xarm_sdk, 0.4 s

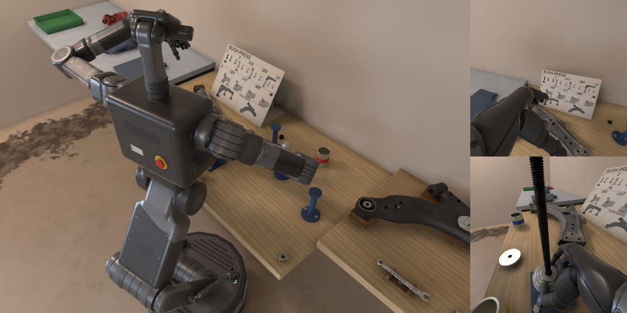R 294 79 814, -43 47 -77, 72 70 2, 26, tips 17 19 108, 16 76 108, 6 45 62, -10 43 56, -22 42 51. L 437 308 1172, 20 -54 -82, -94 -35 0, 96, tips 15 12 123, 21 -106 124, 4 -106 125, -13 -107 122, -28 -104 102. Base. Camera -573 -651 1833, 60 41 -68, 56 -83 -1
right.set_servo_cartesian([293.8, 79.2, 813.7, 178.3, -39.4, 135.4])
right.set_gripper_position(231)
right.move_thumb(17.4, 19.1, 107.9)
right.move_index(16.0, 75.6, 108.4)
right.move_middle(6.0, 44.8, 62.5)
right.move_ring(-10.1, 43.5, 55.6)
right.move_little(-21.9, 41.8, 50.6)
left.set_servo_cartesian([436.6, 307.9, 1171.5, 179.8, -35.0, -69.7])
left.set_gripper_position(850)
left.move_thumb(15.0, 12.0, 123.1)
left.move_index(21.1, -105.6, 124.2)
left.move_middle(4.0, -106.2, 125.3)
left.move_ring(-12.6, -106.9, 121.5)
left.move_little(-28.2, -104.4, 102.2)
base.move(0.0, 0.0, 0.0)

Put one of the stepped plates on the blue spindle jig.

right.set_servo_cartesian([293.5, 78.6, 811.0, 178.3, -39.4, 136.4])
right.set_gripper_position(249)
right.move_thumb(17.5, 17.0, 107.5)
right.move_index(16.0, 76.6, 108.3)
right.move_middle(6.0, 44.9, 62.5)
right.move_ring(-10.4, 42.9, 55.8)
right.move_little(-21.6, 41.8, 50.6)
left.set_servo_cartesian([436.5, 307.8, 1171.6, 179.8, -35.0, -69.7])
base.move(-0.1, 0.1, 0.0)
